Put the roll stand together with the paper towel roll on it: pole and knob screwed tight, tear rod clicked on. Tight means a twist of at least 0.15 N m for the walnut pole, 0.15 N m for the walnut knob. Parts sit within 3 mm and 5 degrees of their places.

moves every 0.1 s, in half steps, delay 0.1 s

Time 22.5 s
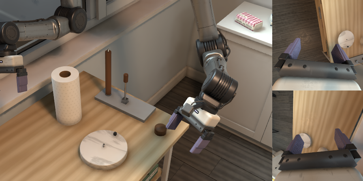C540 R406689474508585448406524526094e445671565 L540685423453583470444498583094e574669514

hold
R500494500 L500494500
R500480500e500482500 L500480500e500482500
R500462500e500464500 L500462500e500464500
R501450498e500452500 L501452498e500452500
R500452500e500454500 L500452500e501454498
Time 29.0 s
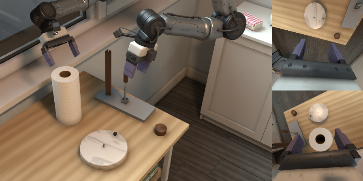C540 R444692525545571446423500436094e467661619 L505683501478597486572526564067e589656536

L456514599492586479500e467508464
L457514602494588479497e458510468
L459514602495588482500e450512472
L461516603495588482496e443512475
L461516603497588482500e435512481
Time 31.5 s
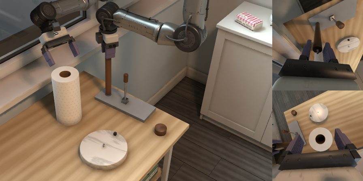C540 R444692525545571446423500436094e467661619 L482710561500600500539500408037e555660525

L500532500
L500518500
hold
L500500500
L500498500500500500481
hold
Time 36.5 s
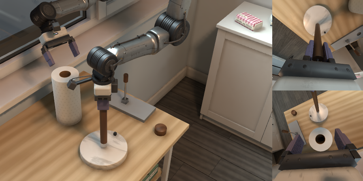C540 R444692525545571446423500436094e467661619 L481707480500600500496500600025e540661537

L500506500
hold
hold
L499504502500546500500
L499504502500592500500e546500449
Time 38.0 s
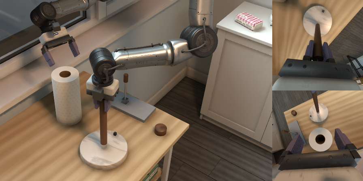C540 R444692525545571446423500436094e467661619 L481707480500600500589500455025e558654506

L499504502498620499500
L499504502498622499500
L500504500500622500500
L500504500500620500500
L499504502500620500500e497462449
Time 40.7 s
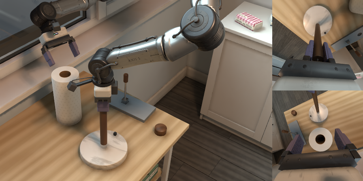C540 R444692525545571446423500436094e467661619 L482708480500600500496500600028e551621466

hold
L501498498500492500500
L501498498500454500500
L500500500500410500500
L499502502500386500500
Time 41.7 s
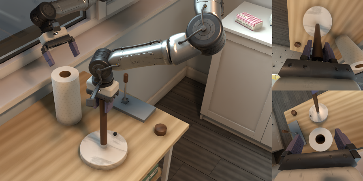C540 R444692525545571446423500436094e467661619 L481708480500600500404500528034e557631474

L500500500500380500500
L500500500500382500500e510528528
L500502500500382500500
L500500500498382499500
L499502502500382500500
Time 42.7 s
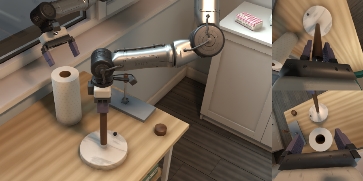C540 R444692525545571446423500436094e467661619 L481708480500600500525500403034e560648494

L500500500498382499500
L500500500500382500500
L500500500500382500500e490526551
L500500500500382500500
L500500500498382499500
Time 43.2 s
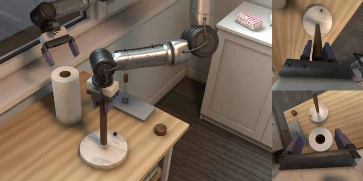C540 R444692525545571446423500436094e467661619 L481708480500600500593500463034e558654505

L499502502500382500500
L499502502500382500500
L500500500498382499500
L500500500498382499500e465514564
L499500502498382499500
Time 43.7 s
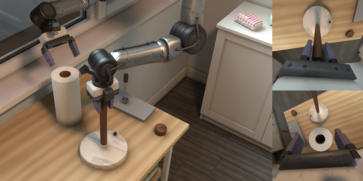C540 R444692525545571446423500436094e467661619 L481708480500600500578500562034e551660522

L500500500500382500500
L499500502500390500500
L500500500498428499500e472500535
L500500500498472499500
hold
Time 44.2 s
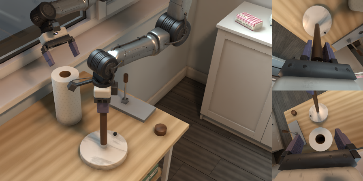C540 R444692525545571446423500436094e467661619 L481708480500600500495500600034e541661536

L500500500500502500484
hold
hold
hold
hold
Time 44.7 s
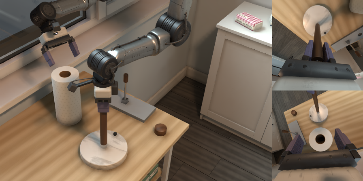C540 R444692525545571446423500436094e467661619 L482708480500600500496500600026e541661536

hold
L497500501500508500492
L497498501500546500500
L497498501500588500500
L497498501500614500500
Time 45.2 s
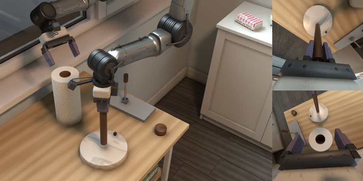C540 R444692525545571446423500436094e467661619 L482708480500600500516500599025e542661534

L497498501500620500500e550492430
L497498501500620500500
L497498501500618500500
L497498501500618500500
L499498502500618500500
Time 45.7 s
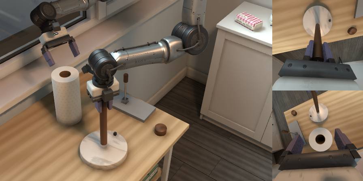C540 R444692525545571446423500436094e467662619 L481708480500600500593500536025e554659518

L499498502498618499500e526472433
L499498502498618499500
L499498502498620499500
L499498502498618499500
L499498502500618500500
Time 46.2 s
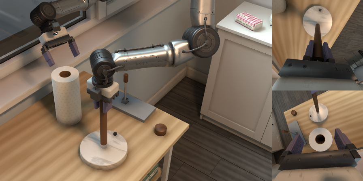C540 R444692525545571446423500436094e467661619 L481709480500600500578500437025e559652502

L499498502500618500500
L499498502500618500500
L500498500500618500500
L500498500500620500500
L500498500500618500500
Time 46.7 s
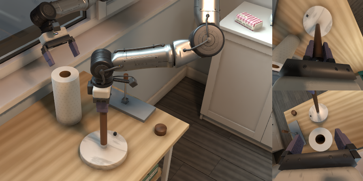C540 R444692525545571446423500436094e467661619 L481709480500600500484500401025e560644489

L500498500500618500500
L500498500500618500500
L500498500500620500500
L498498499500618500500
L498498499500618500500
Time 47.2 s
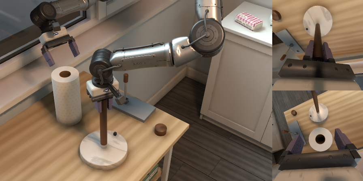C540 R444692525545571446423500436094e467661619 L481709480500600500403501474025e558634478

L498498499500618500500
L498498499500620500500
L498498499500620500500
L498498499500618500500e480464471
L496498499500618500500
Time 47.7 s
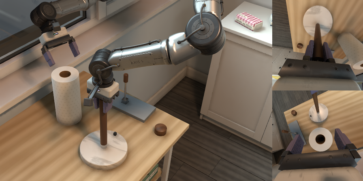C540 R444692525545571446423500436094e467661619 L482709480500600500422500563025e555628472

L496498499500618500500
L496498501500610500500
L496498501500572500500
L496498501500530500500
hold
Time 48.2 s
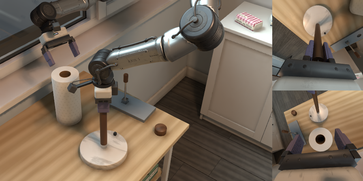C540 R444692525545571446423500436094e467662619 L482709480500600500496500600025e550620466

hold
L496498501500500500510
L496498501500500500509
hold
hold
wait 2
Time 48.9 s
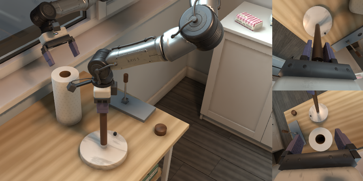C540 R444692525545571446423500436094e467661619 L481709480500600500496500600034e550620466

L502500501500490500500
L500500500500452500500
L500500500500410500500
L500500500500386500500
L502502501500382500500
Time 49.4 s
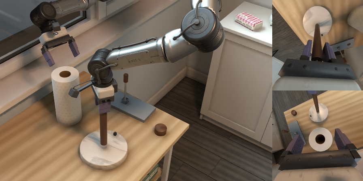C540 R444692525545571446423500436094e467661619 L481708480500600500447500585034e553624469

L502502501500382500500
L500500500498382499500
L500500500498382499500
L500500500500380500500
L500500500500380500500
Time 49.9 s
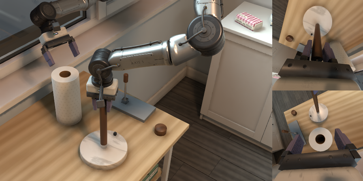C540 R444692525545571446423500436094e467661619 L481709480500600500400500496034e557633476

L500500500500382500500
L500500500499382502500
L500502500498382499500
L500500500500382500500
L497500501500382500500
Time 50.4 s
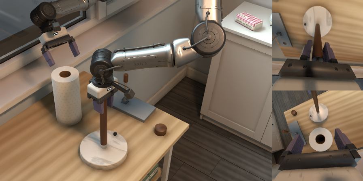C540 R444692525545571446423500436094e467661619 L481709480500600500444500417034e560639483

L502500501500382500500e505528537
L500502500500382500500
L500500500498382499500
L500500500498382499500
L499500502500382500500
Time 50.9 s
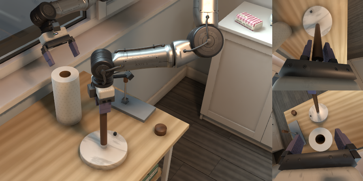C540 R444692525545571446423500436094e467661619 L481708480500600500544500410034e560647493

L500500500500382500500
L500500500500382500500
L500502500498382499500
L500502500498382499500
L500500500498382499500e479522560
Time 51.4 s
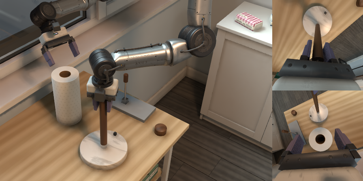C540 R444692525545571446423500436094e467661619 L481709480500600500600500493034e558655508

L500500500500382500500
L500500500499382502500
L499500502500382500500
L499500502498382499500e458512564
L500500500498382499500
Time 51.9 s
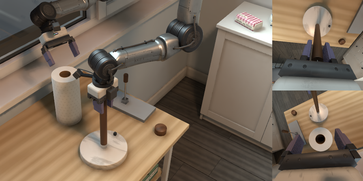C540 R444692525545571446423500436094e467661619 L481709480500600501556500583034e550660525

L500500500498390499500
L499500502500428500500
hold
hold
L500500500500500500484
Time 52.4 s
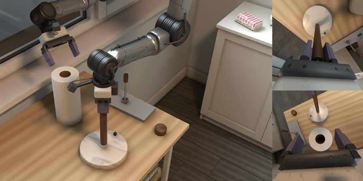C540 R444692525545571446423500436094e467661619 L482709480500600500496500600034e541661536

L499500502500500500500
L500500500
hold
hold
hold
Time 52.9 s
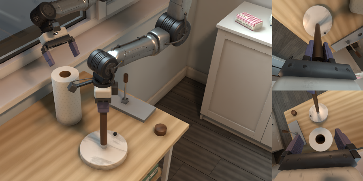C540 R444692525545571446423500436094e467661619 L481709480500600500495500600026e541661536

L499500502500508500500
L497500501500546500492e526500471
L498500499500590500500
L500500500500614500500
L497500501500618500500
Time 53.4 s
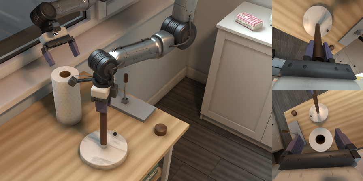C540 R444692525545571446423500436094e467661619 L481709480500600500536500593025e545661531

L497500501500618500500e543486430
L499500502498618499500
L499500502498618499500
L499500502498618499500
L499500502498618499500
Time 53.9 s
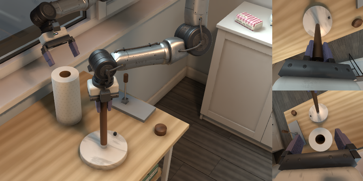C540 R444692525545571446423500436094e467661619 L481709480500600500600500505025e557656511

L499500502500618500500
L499500502500618500500
L499500502498620499500e511466439
L499500502498618499500
L500500500500618500500
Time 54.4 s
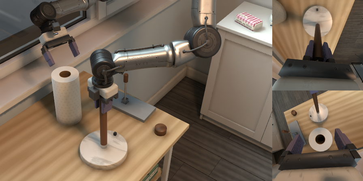C540 R444692525545571446423500436094e467661619 L481709480500600500563500422025e560650499

L500500500500618500500
L500500500500620500500
L500500500498618499500
L500500500500618500500
L500500500500618500500
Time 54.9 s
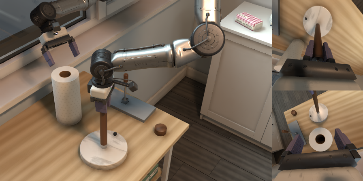C540 R444692525545571446423500436094e467661619 L481709480500600500464500407025e560642486

L500500500500618500500
L500498500500618500500
L498498499500618500500
L498500499500618500500
L498500499500618500500
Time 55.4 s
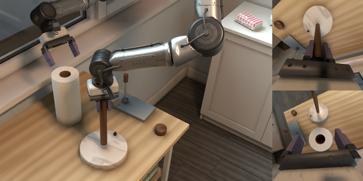C540 R444692525545571446423500436094e467661619 L482709480500600500400500495025e557632476

L498498499499618502500
L498500499499620502500
L498500499500620500500
L498498499500618500500
L498500499500618500500
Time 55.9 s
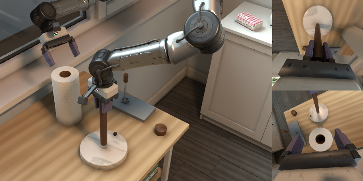C540 R444692525545571446423500436094e467661619 L482709480500600500445500584025e553625469

L496500501500612500500e476466478
L496498501500572500500
hold
L496498501499504502500
hold
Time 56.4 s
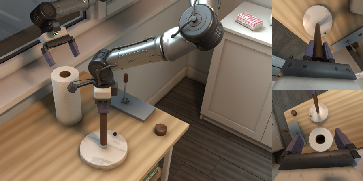C540 R444692525545571446423500436094e467661619 L482709480500600500496500600025e550620466

hold
L496498501500500500510
L496498501500500500509
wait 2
L500500500500492500500
L502502501500452500500
